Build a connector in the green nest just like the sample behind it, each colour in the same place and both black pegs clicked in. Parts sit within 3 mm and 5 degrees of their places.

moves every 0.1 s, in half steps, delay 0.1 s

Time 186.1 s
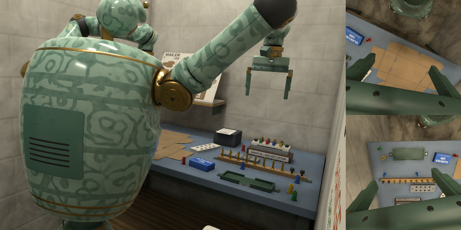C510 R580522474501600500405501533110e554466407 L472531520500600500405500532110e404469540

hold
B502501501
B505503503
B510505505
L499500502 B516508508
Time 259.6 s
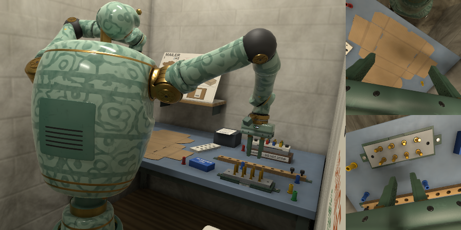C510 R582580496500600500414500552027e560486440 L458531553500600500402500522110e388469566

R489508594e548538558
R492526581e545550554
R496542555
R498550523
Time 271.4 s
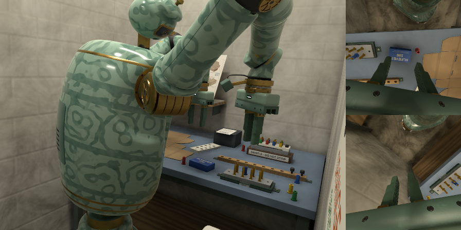C510 R555547419500600500461500592019e529468355 L523561506500600500427500568028e498479569

L472586551500468500500e493550539
L477594541502476500500e506556530
L484594527502488500500e518566520
L491580515
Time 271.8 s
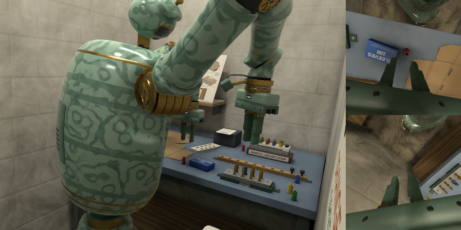C510 R555547419500600500461500592019e529468356 L518581516499600500415500552028e499493576

L495560505
L498530500
L500508500
hold
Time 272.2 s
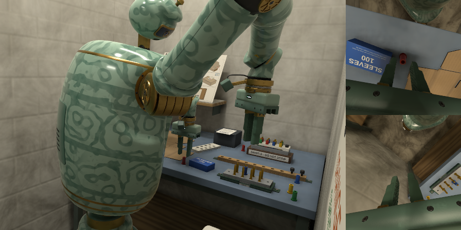C510 R555547419500600500461500592019e529468356 L517591517499600500414500552028e502499576

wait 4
L500498498
hold
hold
hold
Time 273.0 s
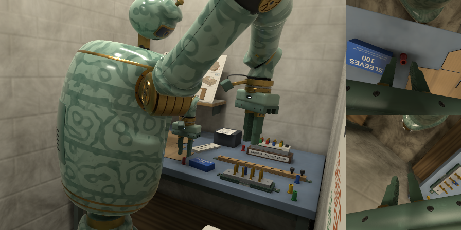C510 R555547419500600500461500592019e529468356 L517591517500600500414500552028e502499576

L499512502
L499524504
L499528504
L499526502
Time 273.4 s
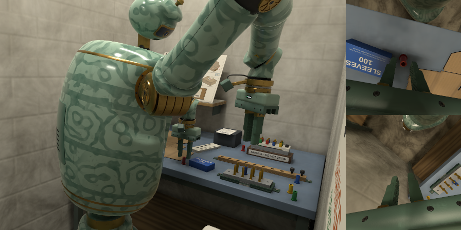C510 R555547419500600500461500592019e529468356 L517596518499600500414500552028e503502577

L500516500
hold
hold
L498498499500498498472
hold
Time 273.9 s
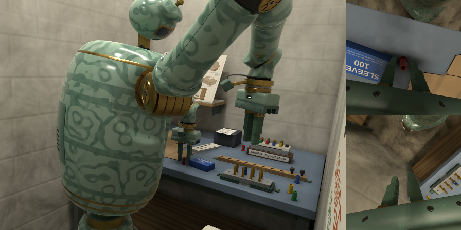C510 R555547419500600500461500592019e529468356 L517597518500600500414500552028e503504577

L500500500500500500500
hold
L500496500
L500484500
